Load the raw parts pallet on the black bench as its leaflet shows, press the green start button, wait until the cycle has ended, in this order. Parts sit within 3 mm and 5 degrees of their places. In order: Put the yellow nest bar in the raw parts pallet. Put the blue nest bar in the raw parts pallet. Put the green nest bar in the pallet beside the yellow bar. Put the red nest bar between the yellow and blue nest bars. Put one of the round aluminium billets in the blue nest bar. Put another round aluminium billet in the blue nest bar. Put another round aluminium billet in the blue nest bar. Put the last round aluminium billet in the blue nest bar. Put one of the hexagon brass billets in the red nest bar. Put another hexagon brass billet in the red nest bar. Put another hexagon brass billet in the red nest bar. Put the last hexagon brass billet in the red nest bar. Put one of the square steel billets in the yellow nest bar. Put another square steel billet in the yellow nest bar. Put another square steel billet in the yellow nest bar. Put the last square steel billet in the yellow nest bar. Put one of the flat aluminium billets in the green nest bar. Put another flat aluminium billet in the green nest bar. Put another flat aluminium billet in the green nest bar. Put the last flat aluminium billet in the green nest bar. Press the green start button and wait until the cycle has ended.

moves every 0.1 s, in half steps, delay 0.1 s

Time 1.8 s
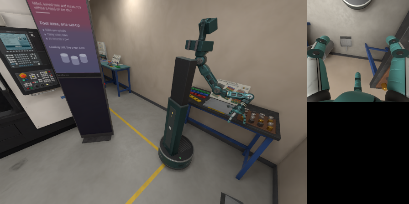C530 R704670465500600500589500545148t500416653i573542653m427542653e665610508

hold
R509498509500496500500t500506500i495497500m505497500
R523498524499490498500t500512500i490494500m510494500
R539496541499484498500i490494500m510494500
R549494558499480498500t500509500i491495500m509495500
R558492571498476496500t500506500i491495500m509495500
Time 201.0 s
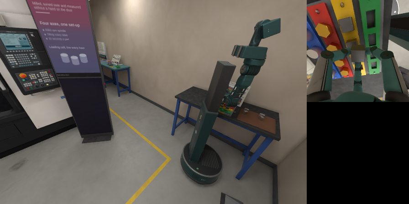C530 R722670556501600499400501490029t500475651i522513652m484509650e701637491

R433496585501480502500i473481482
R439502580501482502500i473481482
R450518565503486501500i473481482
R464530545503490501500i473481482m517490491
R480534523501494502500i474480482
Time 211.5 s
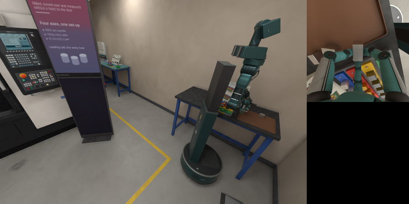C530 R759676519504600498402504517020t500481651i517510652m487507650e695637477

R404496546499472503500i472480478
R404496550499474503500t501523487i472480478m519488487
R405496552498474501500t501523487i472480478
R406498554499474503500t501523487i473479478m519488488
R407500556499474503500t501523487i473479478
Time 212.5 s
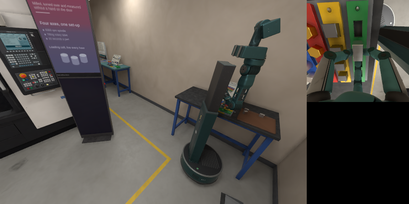C530 R716676542505600496403504475020t500481651i517510652m487507650e701637477

R492506506501498502500t501524486i472478477
Rt501524486i473478477m518489489
Rt501524486i473478477m518489489
Rt501524486i473478477m517489489
R502504499t501524486i473478477m517489489
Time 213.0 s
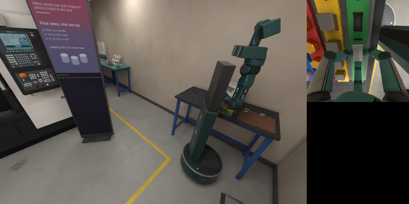C530 R714677544505600497404503472020t500481651i517510651m487508650e701638478

R502508499497500499500t501524486i473478477
R502510499495502498500t501524486i473478477m517489490
R500510500t501524486i473478477m517490490
R500512500497500499500t501524486i473478477
R500512500t501524486i473478477
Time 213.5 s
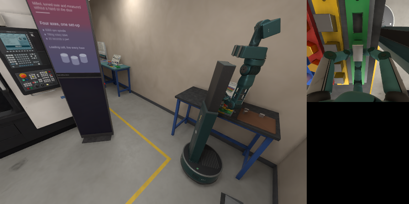C530 R714680544505600494404503473020t500481651i517510651m487508650e701638479

R500510500t501524486i473477477m516490490
R500510500t501524486i473477477m516490490
R500510500t501524486i473477477m516490491
R500510500t501524486i473477477m516490491
R500512500t501524486i473477477m516490491
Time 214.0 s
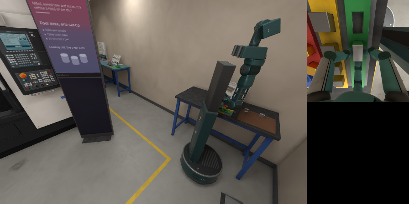C530 R714683544505600494404503473020t500481651i517510651m487508650e701638478

Rt501524486i473477477m516490491
Rt501524486i473477477m515490491
R500502500t501524486i473477477
Rt501524486i474477477
Rt501521488i474482480m513491492
Rt500510495i488489493m506496497
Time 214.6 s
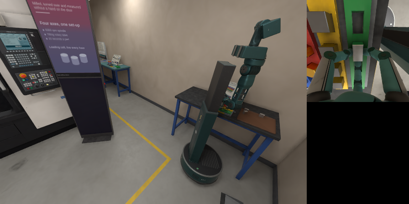C530 R714684544505600494404504473021t500480651i518510652m486508650e701638478

Rt500499500i500500501m500500501
Rt500499500i501500500m499501500
Rt500499500i501501500m498501500
Rt500499499i501501499
Rt500497500i503501500m497502500
Rt500493501i505503500m492504501
Rt500493501i505503500m492505501
Rt500496501m493504501
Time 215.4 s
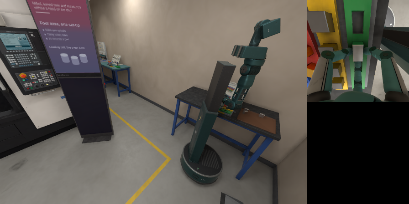C530 R714684544505600494404503473033t500474652i523513652m481511651e701638478

Rm495503502
Ri500500501m496503502
R500498500m496503502
R500478500m495503502
R500452500
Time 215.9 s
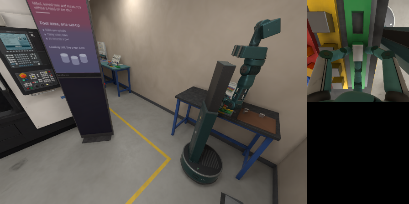C530 R714684544505600494404503473041t500471652i525514653m475514652e701638478

R512448501502502499500m499500500
R527462500m501499499
R554478500501504502500
R576490500501506502500
R596498499503508501500
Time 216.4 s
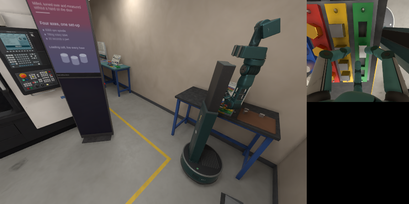C530 R722674544504600495403503475041t500471652i525514653m474515652e700638480

R607502500503510501500
R614504499502510499500m501500500
R614506501502510499500
R614506499502510499500
R614506499504510498500
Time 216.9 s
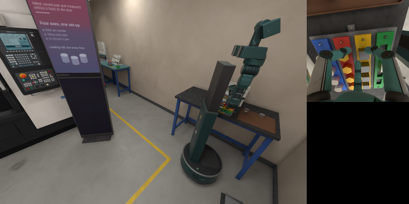C530 R751675544502600496401502484041t500471652i525514653m475515652e702638486

R614506499504510498500
R614506501502510499500
R614506501502510499500
R614508501502510499500
R603508500503508501500
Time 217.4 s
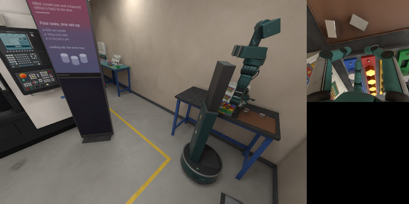C530 R781676543501600498400501493041t500471652i525514653m475514652e715635497

R589508500503508501500
R570510501502506499500
R547512501502504499500
R525510501502502499500
R509504500
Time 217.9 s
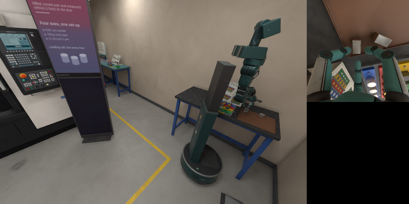C530 R800679543500600500400500498041t500471652i525514653m475514652e730630504

hold
hold
hold
R500504500
R500508500
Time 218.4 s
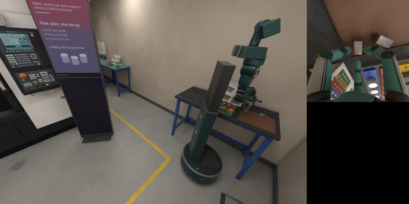C530 R800679543500600500400500498041t500471652i525514653m475514652e730630504

R500512500
R498512501
R498512501
R500512500
R500510500
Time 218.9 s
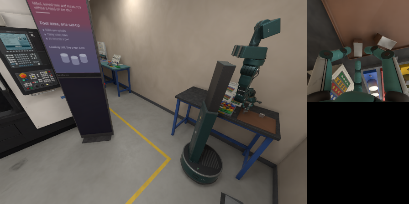C530 R800682543500600500400500498041t500471652i525514653m475514652e729630504

R500510500
R500512500500502500500
R500512500
R500510500
R500510500
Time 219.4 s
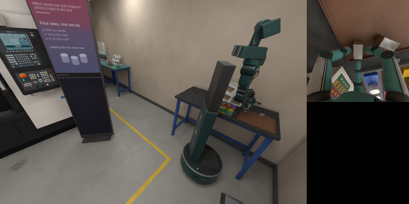C530 R800685543500600500400500499041t500471652i525514653m475514652e729630504

R500512500
R500508500
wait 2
Rt500503500i496498499m503498500
Rt500509500i491495499m508496500
Rt500511500i489494500m510494500
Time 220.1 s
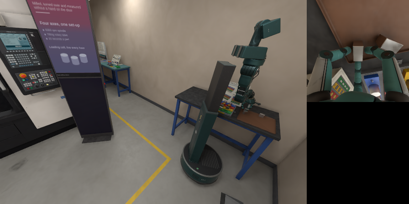C530 R800687543500600500400500499040t500472652i524514653m475514652e729630504

Rt500512500i490494500m510494500
Rt500502499i498499499m503498499
Rt500510494i486492491m511493493
Rt500520488i474485482m522487484
Rt500518491i477487486m519489488
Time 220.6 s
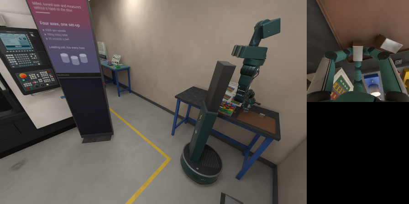C530 R800687543500600500400500499024t500479653i518510653m484509652e729630504

R500494500i479487487m516491490
R498476501
R492456502
R479440502500498500500m514492492
R459434503499496498500t500519490i476485484m516491490
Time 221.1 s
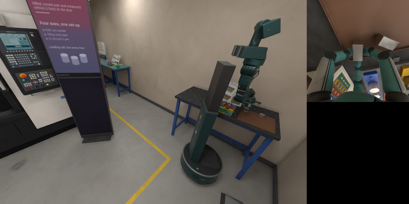C530 R799683543500600500400500499021t500480652i517510652m486508650e729630504

R434440506499494498500t500521488i474484481m519489488
R413454510498494501500t500524487i471482479m522488486
R399472513498492501500i471482479
R394486513498492501500i471482478
R394492513498492501500i471481478
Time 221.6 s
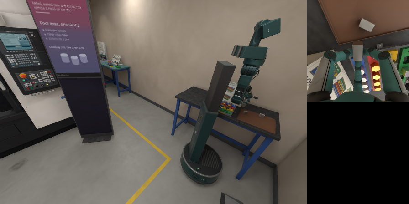C530 R781669546502600499400502494020t500480651i517510652m487508649e719634501

R394494513498492501500i471481478
R394496513498490501500t500524487i471481478
R394496513500490500500i471481478m520489487
R394496513500492500500i471481478
R394496511498492501500i471480478
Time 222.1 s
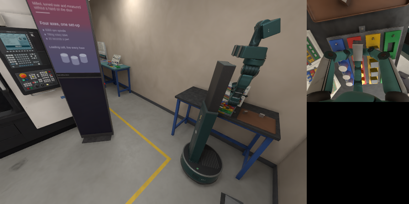C530 R754667549503600499401503486019t500480651i517510652m487507649e706637494

R394496513498492501500i471480478
R393496514498492501500i472480478
R394496513499492503500i472480478m520489488
R394500513499492503500i472480478
R395508515498492501500t501524486i472479477
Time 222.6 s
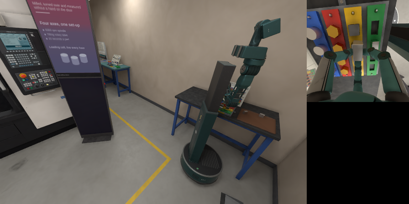C530 R726666552504600498402503479019t500480651i517510652m487507649e701637490

R402520514498492501500t501524486i472479477
R422536510498492501500t501524486i472479477
R447546506t501524486i472479477
R472544503t501524486i472479477m519489488
R489534501t501524486i472479477
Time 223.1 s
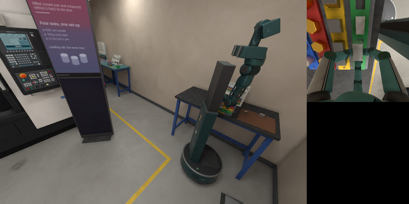C530 R704673555504600497404503473019t500480651i517510651m487507650e698637491

R498518501t501524486i472479477
Rt501524486i472478477
R500500500t501524486i472478477m518490489
Rt501524486i472478477
R500500500499498498500t501524486i472478476
R500504500496498497500t501525486i472478476
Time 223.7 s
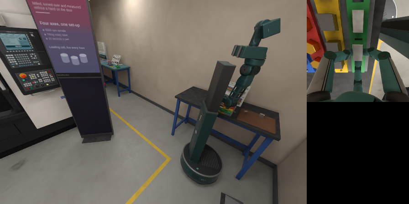C530 R702677555504600497404503473019t500480651i517510651m487507650e698637490

R497508499496498497500t501525486i471478476
R497512499496498496500t501524486i472478477m517490490
R499512498t501524486i472478477
R500510500497500499500t501524486i472478477
R500510500t501524486i472478477
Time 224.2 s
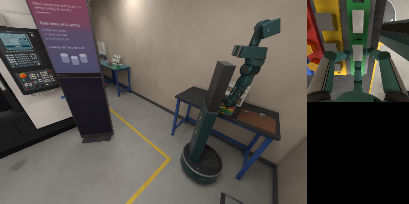C530 R702680555507600494404505471019t500480651i517510651m487508650e698637491

R500510500t501524486i472478477
R500512500t501524486i472478477m516491491
R500512500t501524486i472477477
R500510500t501524486i472477477
R500510500t501524486i472477477
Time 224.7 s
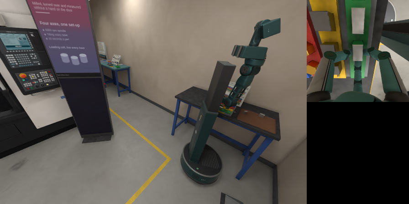C530 R702683555506600493404504471020t500480651i517510651m487508650e698637491

Rt501524486i473477477
Rt501524486i473477477
R500502500t501524486i473477476
Rt501524486i473477476m515492492
R500500500t501524486i473477477
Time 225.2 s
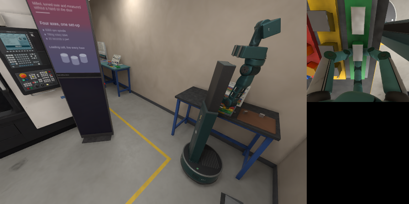C530 R702684555506600494404504471019t500480651i517510651m487508650e698637491

Rt501524486i473477477
Rt501524486i473477477
Rt501524486i473477476
Rt501524486i473477476m514492492
R500500500t501524486i473477477
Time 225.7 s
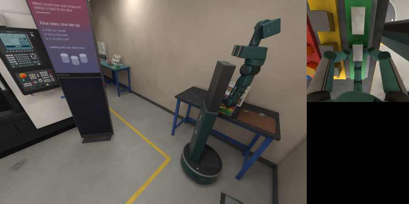C530 R702684555506600493404504471020t500480651i517510651m487508650e698637491

Rt501524486i473477477m514492493
Rt501524486i473476477
Rt501521488i475480480m512494494
Rt500509496i489490494m505497498
R500502500t500499500i500500501m500500499
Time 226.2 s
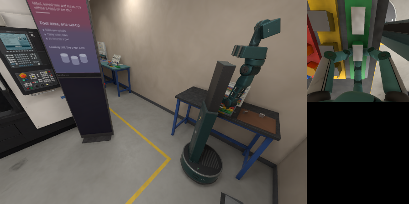C530 R702684555506600493404504471020t500480651i517510651m487508650e698637491

Rt500499500i501500500m499501500
Rt500499500i501501500m498501500
Rt500499499i501501499m498501500
Rt500496499i503502499m495503500
Rt500493500i506503500m492504501
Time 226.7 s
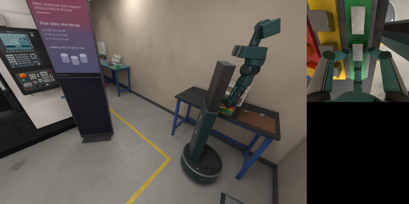C530 R702684555506600493404504471025t500477652i519511652m485509650e698637491

Rt500494501i506503500m492504502
Rt500497501i504502501m494503502
hold
Rm498501501
R500496500m497502501
R500476500
